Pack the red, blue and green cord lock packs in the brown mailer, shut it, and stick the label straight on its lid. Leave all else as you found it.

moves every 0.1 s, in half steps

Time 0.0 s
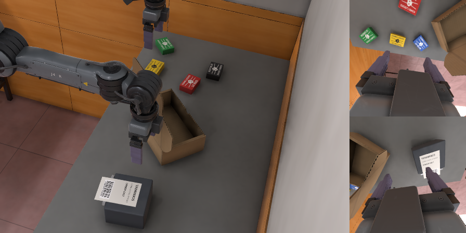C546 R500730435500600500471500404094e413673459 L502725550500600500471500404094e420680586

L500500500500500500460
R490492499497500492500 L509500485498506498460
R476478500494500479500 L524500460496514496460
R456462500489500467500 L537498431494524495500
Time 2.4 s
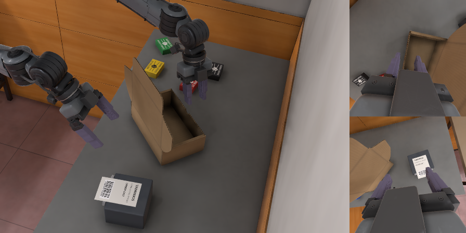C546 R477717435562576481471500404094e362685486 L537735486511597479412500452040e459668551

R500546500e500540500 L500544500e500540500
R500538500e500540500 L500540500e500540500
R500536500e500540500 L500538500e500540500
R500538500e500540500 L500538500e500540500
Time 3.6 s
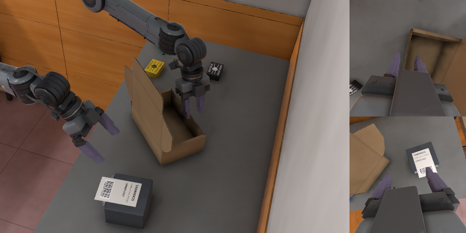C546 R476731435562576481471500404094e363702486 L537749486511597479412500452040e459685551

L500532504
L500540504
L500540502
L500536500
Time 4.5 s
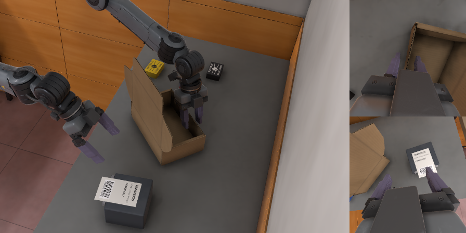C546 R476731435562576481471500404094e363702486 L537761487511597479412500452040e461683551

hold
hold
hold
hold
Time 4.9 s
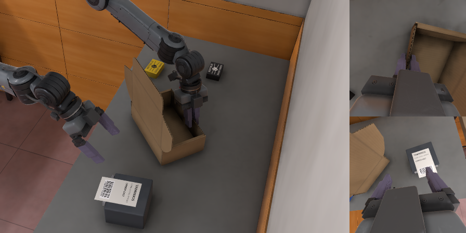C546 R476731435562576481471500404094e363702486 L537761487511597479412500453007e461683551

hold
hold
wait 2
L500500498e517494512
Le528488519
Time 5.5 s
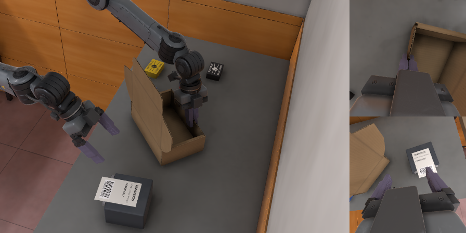C546 R476731435562576481471500404094e363702486 L537761487512597479412500452006e463683552

L502500502e531484517
L500500500500500500500e531480513
R500500500 L500500500e533478511
Le533474507
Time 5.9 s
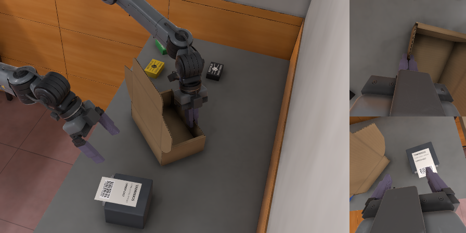C546 R476731435562576481471500404094e363702486 L537761487512597479412501452006e469679555

Le532470501
L501500508500492502500e522482506
L504498522500474502500e500512522
L505498533500458500500e483532535
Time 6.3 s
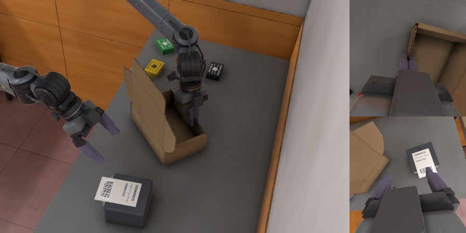C546 R477731435562576481471500404094e363702486 L538761489513597480417500444006e473677558

L505500537500450500500
L503500534500450500500
L501500534500450500500
L497500534500450500500
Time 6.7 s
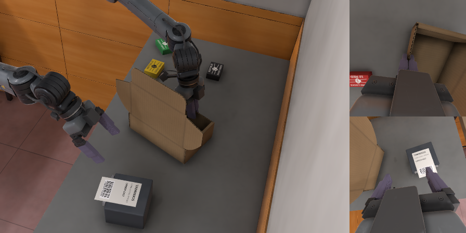C546 R477731435562576481471500404094e363702486 L538761497520597486444500417006e468684565

L493502531500450500500
L491502529502450500500
L489500527502448498500
L486500523500448498500
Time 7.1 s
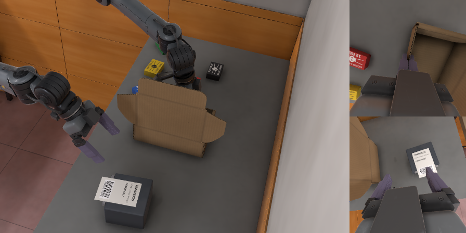C546 R477731435562576481471500404094e363702486 L537761504524597496481500402006e462690568

L482500520500450500500
L482500516500450500500
L481500512500450500500
L479500510500450500500
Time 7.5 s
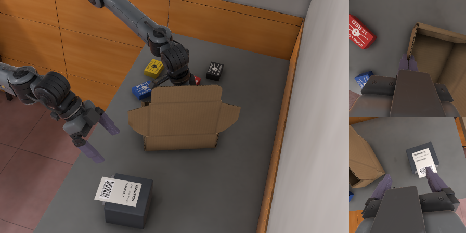C546 R477731435562576481471500404094e363702486 L532761507524597505520500402006e457692569

L477500508500450500500
L478500504500450500500
L480500500502450500500
L478500496502450500500
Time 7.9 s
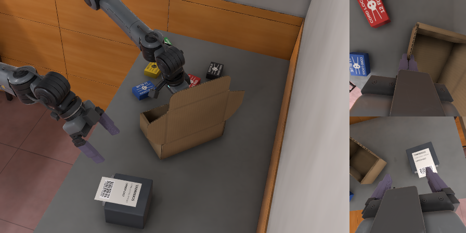C546 R477731435562576481471500404094e363702486 L528761509521597512552500414006e455693566

L479498492500450500500
L481500490500450500500
L481500486500450500500
L483500484500452500500e505488472
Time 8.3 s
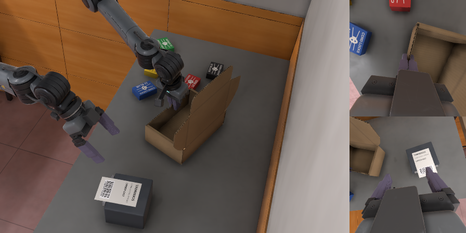C546 R477731435562576481471500404094e362702486 L523761506514597521583500445006e455691560

L486500483500454500500
L489500487500464500528
L493498491500484500500
L498500500500496500500
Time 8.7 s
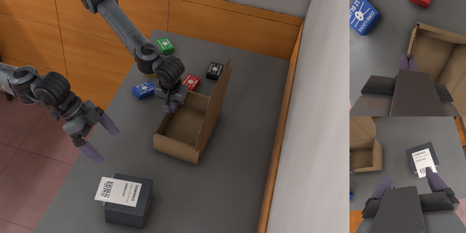C546 R477731435562576481471500404094e363702486 L521761503508597523595500468006e456688555

L500500502
hold
hold
hold
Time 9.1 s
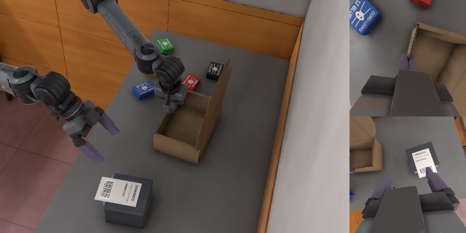C546 R477731435562576481471500404094e363702486 L521761504508597523595500468006e456688555

hold
hold
hold
hold
hold
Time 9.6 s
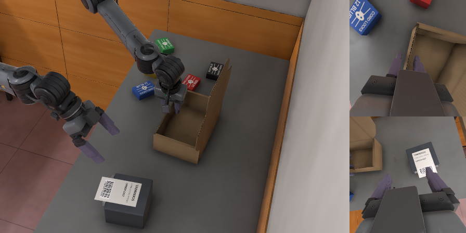C546 R477731435562576481471500404094e363702486 L521761504508597523595500468034e456688555

L502476500
L504452502500500500540
L511436515500502500540
L517432538502504500540
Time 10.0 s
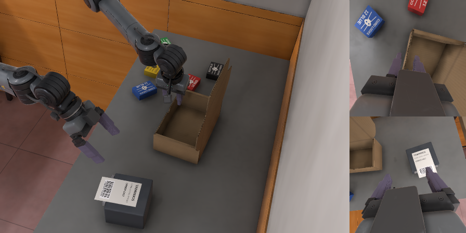C546 R477731435562576481471500404094e363702486 L522750506509597523594499467034e457689558

L530450569504506498540
L539478594506510499540
L544502607508510499530
L542518604508510499500
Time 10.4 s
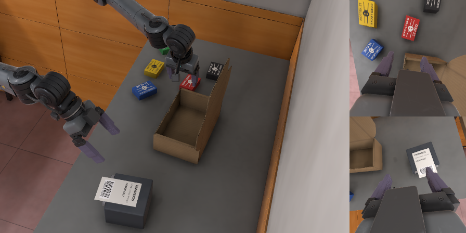C546 R477731435562576481471500404094e363702486 L531746526512596527592500461074e459692572

L541532596506510497500
L536542588506508497500
L526538569504506498500
L518528544502504498500
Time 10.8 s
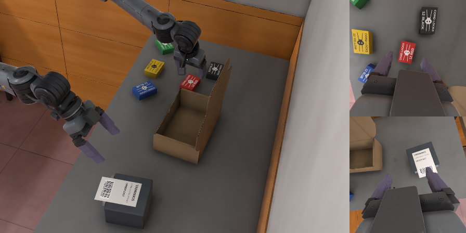C546 R477731435562576481471500404094e363702486 L537754544515594530590500455078e458694582

L510516521502502498500
L503506506
hold
hold
L500522500500502500500
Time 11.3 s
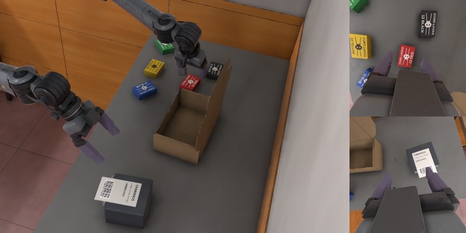C546 R477731435562576481471500404094e363702486 L538756545516594530589500455078e458694583

L500546500500504500500
L498554500500504500500
L498550500
L500540500
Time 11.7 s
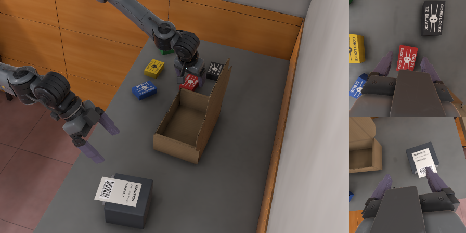C546 R476731435562576481471500404094e363702486 L538767545516594530588500453078e458694580

L500528500
L500516502
hold
L498500500
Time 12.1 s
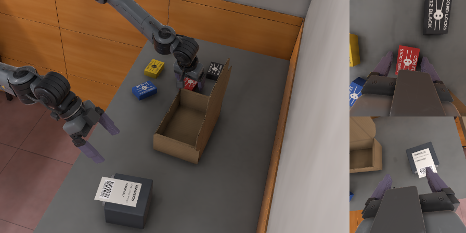C546 R477731435562576481471500404094e363702486 L538771546516594530588500453078e458694578

L500500500500500500462
L500500500
hold
hold
hold
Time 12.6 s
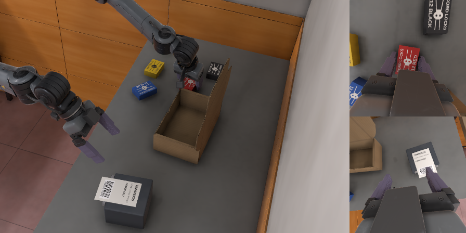C546 R477731435562576481471500404094e363702486 L538771546516594530588500453054e458694578

hold
hold
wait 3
L500476500
L500450496500504502500
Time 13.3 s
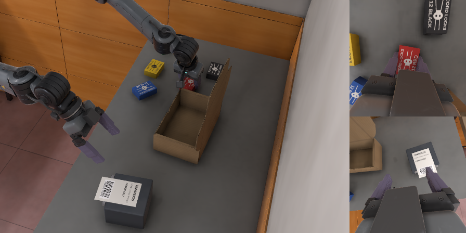C546 R477731435562576481471500404094e363702486 L538770546516594530588500453049e458694579

L502436478498522504500
L504432458495540506500
L502440440495556506500
L503452430495564506500
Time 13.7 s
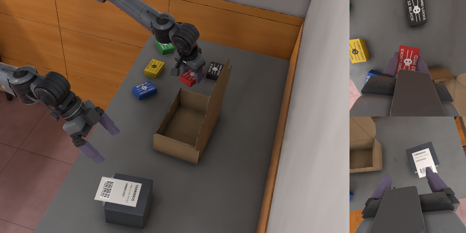C546 R477731435562576481471500404094e363702486 L539755537521595522571501430049e457695581

L503464426495568506500
L505470426496570502500
L505476426496570500500
L503482426496568498500e506494478
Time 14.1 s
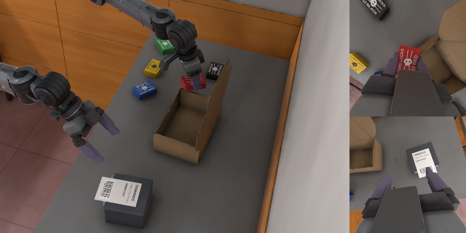C546 R477731435562576481471500404094e363702486 L539748521526596507525500403049e456695576

L503490426498568496500
L503498428499568494500
L500506434499560492500
L501510444499550492500
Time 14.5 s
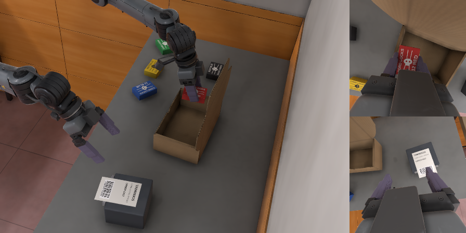C546 R477731435562576481471500404094e363702486 L540747505531595492475500403049e459692572

L501506468498530496500
hold
L500500500500500500500
hold
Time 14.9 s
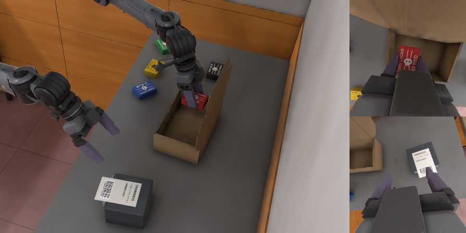C546 R477731435562576481471500404094e363702486 L540748501531594487462500407049e460691571

L500504500
L502522502500498498500
L502542502
L500560502
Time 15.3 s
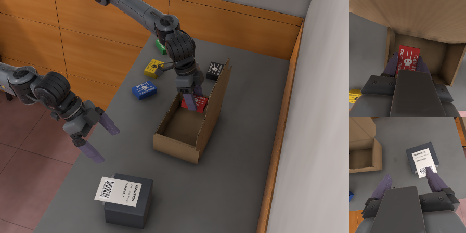C546 R477731435562576481471500404094e363702486 L540751501532594488463500407049e461691572

L500568500
L500562500
L500546500
L500534500
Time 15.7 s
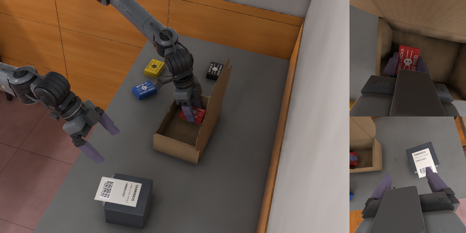C546 R477731435562576481471500404094e363702486 L540766501532594488463500407049e462690570

L498526500500500500510
L498514500
L500504502
hold
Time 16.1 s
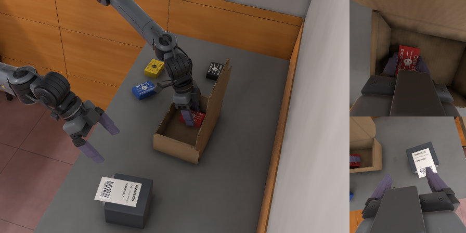C546 R476731435562576481471500404094e363702486 L540770501532594488463500407050e462689568

hold
hold
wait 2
L500474498
L500446498
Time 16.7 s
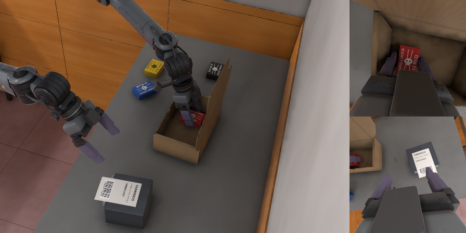C546 R477731435562576481471500404094e363702486 L540769501532594488463500407059e462690569

L500422498
L496408502500496500519
L472414521500480500500
L442434545502462500500
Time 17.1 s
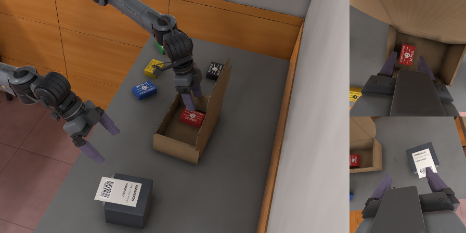C546 R477731435562576481471500404094e363702486 L538749502533594489470500405059e458693574

L418466565502446500500
L407492572500438500500
L402510575500436502500
L403522573500436502500
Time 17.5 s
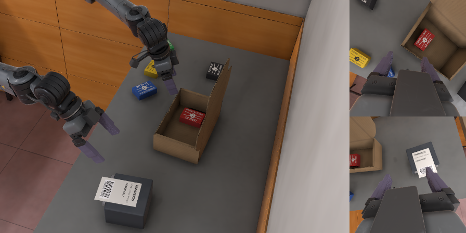C546 R477731435562576481471500404094e363702486 L518745518534594504513500401078e446700588

L407538570500440500500
L416546564502444500500
L433542550502456502500
L455532534500470500500
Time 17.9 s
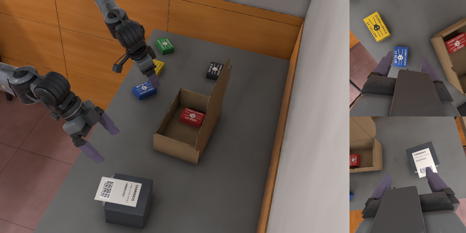C546 R476731435562576481471500404094e363702486 L501752530530594517549500413078e442700601

L476518518500486500500
hold
hold
hold
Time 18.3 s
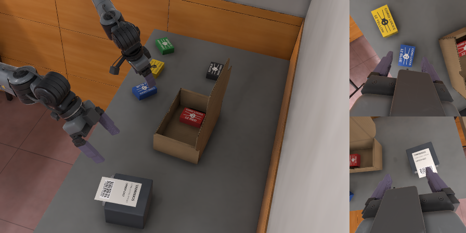C546 R477731435562576481471500404094e363702486 L497756533528594519557500418078e441700603

L500524500
L500548502
L498556502500498500500
L498552500
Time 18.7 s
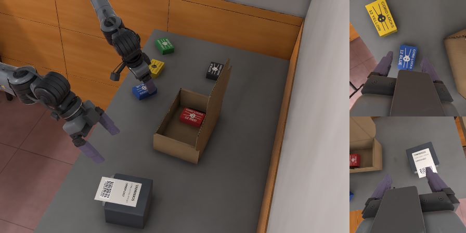C546 R477731435562576481471500404094e363702486 L497762534528594520557500418078e440700602

L500540500
L500528500
L500516500
hold
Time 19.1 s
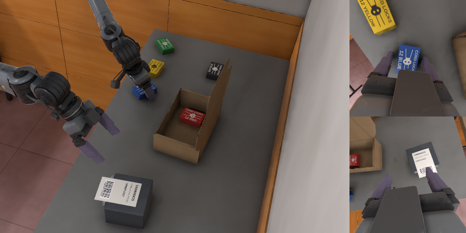C546 R477731435562576481471500404094e363702486 L497771534528594520558500418078e440701601

hold
L500498500500500500462
hold
hold
hold
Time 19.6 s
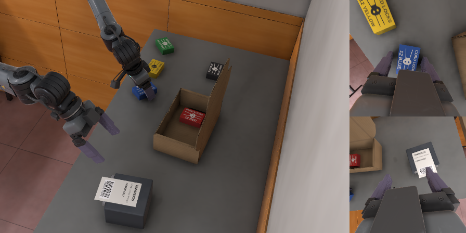C546 R477731435562576481471500404094e363702486 L497771534528594520558500418071e440701601

hold
hold
hold
hold
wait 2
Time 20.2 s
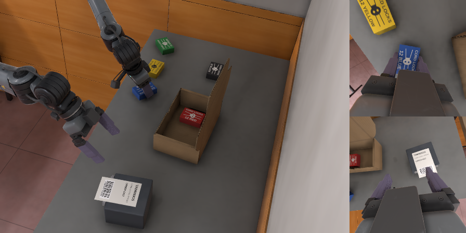C546 R477731435562576481471500404094e363702486 L497771534528594520558500418049e440701601

L500476500
L502450496500504500500
L516438477500512500500
L532436455500524502500
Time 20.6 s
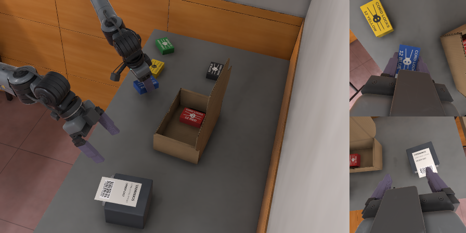C546 R476731435562576481471500404094e363702486 L499760530529594518552500414049e441700601

L547440428500536502500
L555446411500544500500
L560458401500550498500
L562468399500552500500
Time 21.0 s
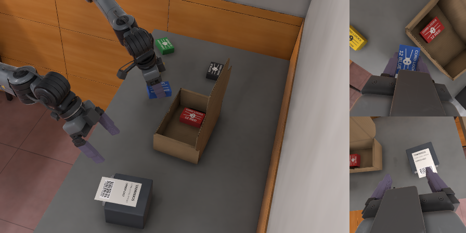C546 R477731435562576481471500404094e362702486 L510750513533594509524500403049e447700587

L564476400498552500500
L562482397498552500500e542470420
L560492399498552500500
L557502405498550500500
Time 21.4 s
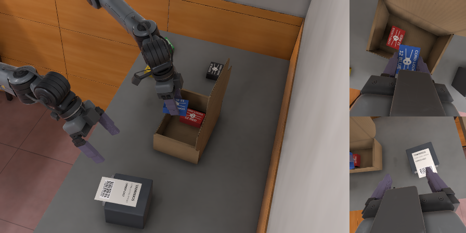C546 R477731435562576481471500404094e362702486 L525747488533594493479500402049e456693569

L543508424498540500500
L531506447498528500500
L516504475500514500500
hold
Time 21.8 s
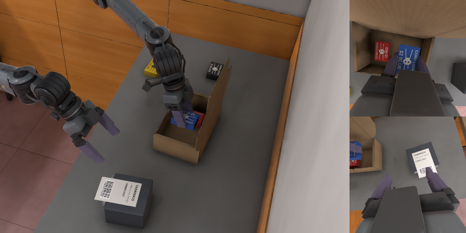C546 R477731435562576481471500404094e362702486 L531748478531594487462500407049e463685558

hold
L500502500
hold
hold
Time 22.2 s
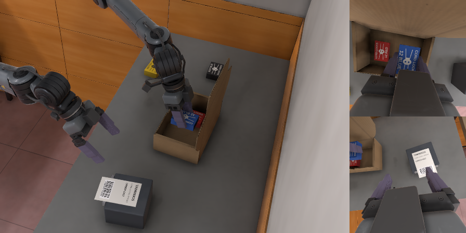C546 R477731435562576481471500404094e363702486 L531748478531594487463500407049e463685558

L502522504
L501546506500498498500
L502562504
L500568500
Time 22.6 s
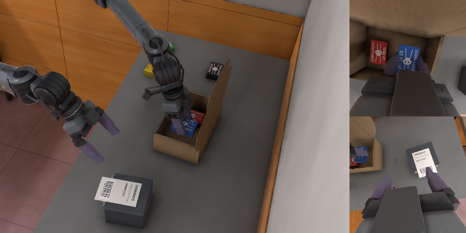C546 R477731435562576481471500404094e363702486 L531759479532594488463501407049e463685557

L500558498498500500500
L500546500
L500536500
L500526500500500500510
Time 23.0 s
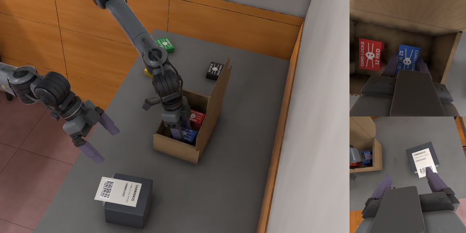C546 R477731435562576481471500404094e362702486 L531768479532594487463500407049e463682552

L500514498
hold
hold
L500500502
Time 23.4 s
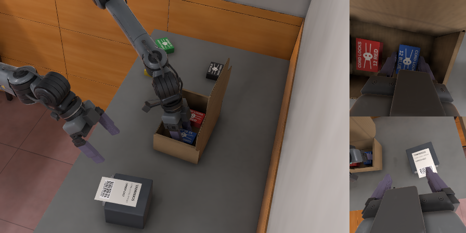C546 R477731435562576481471500404094e363702486 L531770479532594487463500407059e463681551

hold
hold
hold
L500472500
L500438500
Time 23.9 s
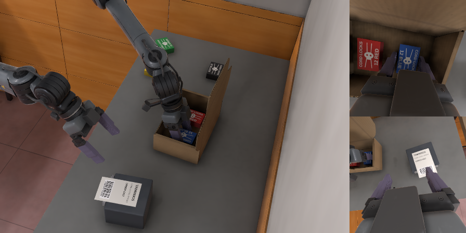C546 R477731435562576481471500404094e363702486 L531769479532594487463500407059e463682553

L500410502
L499398512500498500535
L495418554500488500500
L487452599500480500500
